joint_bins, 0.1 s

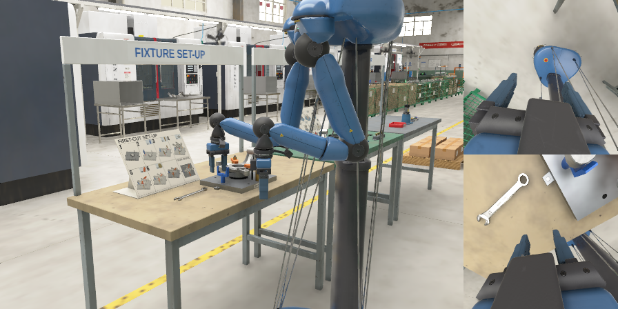R joints 4 1 109 0 -110 57, 433 -240 980, 0 0 -100, -88 -48 0, 49. L joints 4 -31 141 0 -110 -4, 235 226 1013, 0 0 -100, 0 -100 0, 94. Torso joints 828. Base. Camera 271 1630 1432, 5 -98 -20, -100 -5 -1

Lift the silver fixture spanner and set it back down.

129 121 139 129 124 112 134 128 128 128 128 128 128 255 128 128 128 128
